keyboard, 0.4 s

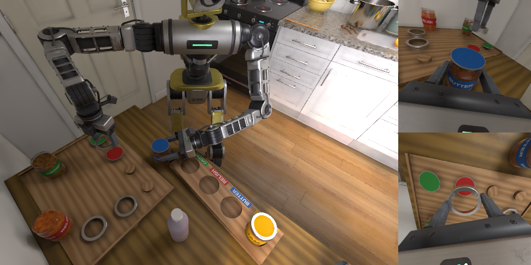R -320 557 429, 0 100 0, 95 0 -30, 72. L -120 613 430, -95 26 -17, -18 0 98, 69. Base. Camera 674, 3 76 65, 100 -4 0

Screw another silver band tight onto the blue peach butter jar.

R> d80 r8 s1 q28 x5 L> x8
